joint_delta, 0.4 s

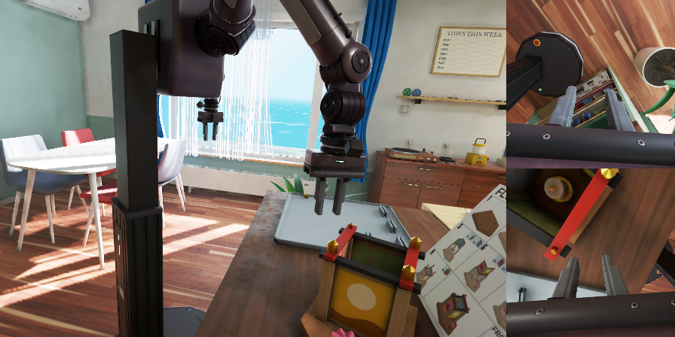R joints 51 131 -102 114 -42 7 15, 97 -573 204, 0 0 -100, -85 52 0, 29. L joints 84 68 -105 135 -77 -16 66, 299 236 217, 0 0 -100, 100 1 0, 36. Torso joints 943. Base. Camera -391 -898 422, 63 74 -25, 77 -63 7

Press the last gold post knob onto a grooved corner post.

R538385553585427388707500 L501501500502500500500500 B500500500
